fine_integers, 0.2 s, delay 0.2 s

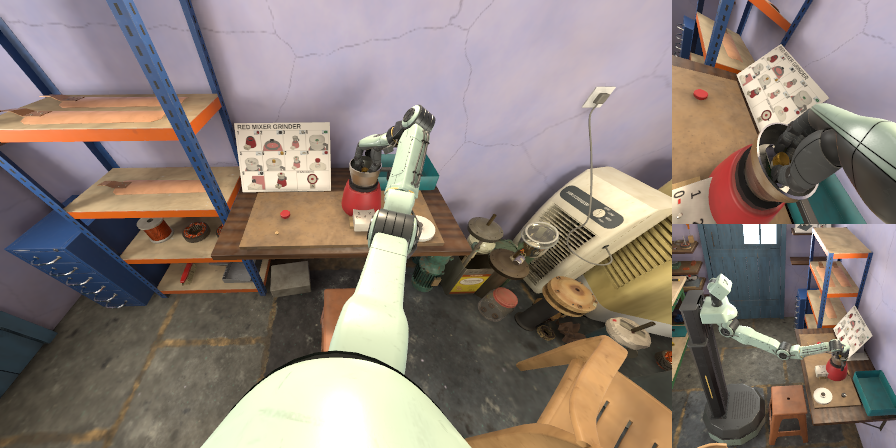R 847 -112 200, 9 9 -99, 72 68 13, 19, tips 20 37 148, 31 74 150, 8 75 150, -14 49 79. Base. Head 0 46. Camera 111 0 665, 69 0 -72, 0 -100 0
84655,-11212,20035,12234,28341,1869,1871,1966,3653,14846,3082,7364,15004,825,7503,15033,-1351,4860,7914,0,0,0,-14,8026

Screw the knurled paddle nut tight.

84541,-11104,20079,17841,24917,1674,210,2030,4625,14634,2981,6831,14894,823,6986,14791,-1351,4866,7387,-1,0,-4,-39,8026
